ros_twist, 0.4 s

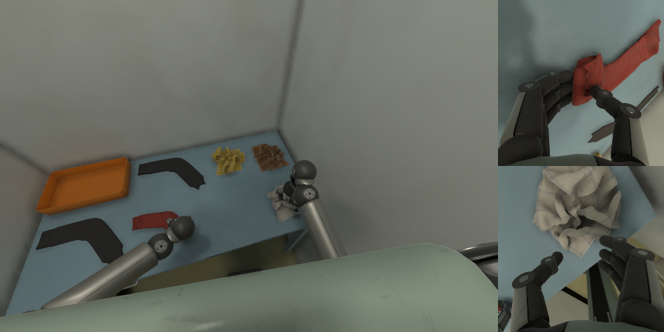R 423 -234 905, 2 1 -100, -57 -82 -1, 57, tips 0 -38 145, 23 37 147, 0 37 147, -23 37 147. L 405 258 826, 31 36 -88, 58 66 47, 28, tips 0 23 144, 23 -22 146, 0 -22 146, -23 -22 146. Base. Head -9 54. Camera 125 -10 1625, 58 -9 -81, -15 -99 0

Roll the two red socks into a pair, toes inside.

right_twist: {linear: {x: 0.000, y: 0.000, z: 0.000}, angular: {x: 0.00, y: 0.00, z: 0.00}}
right_gripper: {position: 0.057}
right_thumb: {thumb_x: 0.000, thumb_y: 0.000, thumb_z: 0.000}
right_index: {index_x: 0.000, index_y: 0.000, index_z: 0.000}
right_middle: {middle_x: 0.000, middle_y: 0.000, middle_z: 0.000}
right_ring: {ring_x: 0.000, ring_y: 0.000, ring_z: 0.000}
left_twist: {linear: {x: 0.002, y: 0.000, z: -0.006}, angular: {x: 0.13, y: -0.10, z: 0.00}}
left_gripper: {position: 0.015}
left_thumb: {thumb_x: 0.000, thumb_y: -0.011, thumb_z: 0.001}
left_index: {index_x: 0.000, index_y: 0.012, index_z: 0.000}
left_middle: {middle_x: 0.000, middle_y: 0.015, middle_z: 0.000}
left_ring: {ring_x: 0.000, ring_y: 0.013, ring_z: 0.000}
cmd_vel: {linear: {x: 0.000, y: 0.000}, angular: {z: 0.000}}
head: {pan: 0.00, tilt: 0.00}
